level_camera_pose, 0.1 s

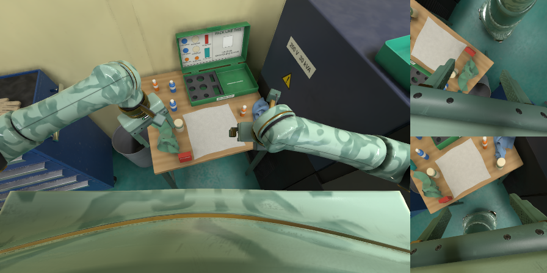R 139 493 261, 1 90 43, 100 -1 0, 110. L -140 494 263, 20 98 -6, -76 12 -63, 85. Base. Head 0 63. Camera 903, 0 89 45, 100 0 0
R535623315501590543600499500110 L465624316520598494424512437085 B500500500 E500500

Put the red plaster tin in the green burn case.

R534623315501587549600499500110 L466623317524597495435512425081 E500499
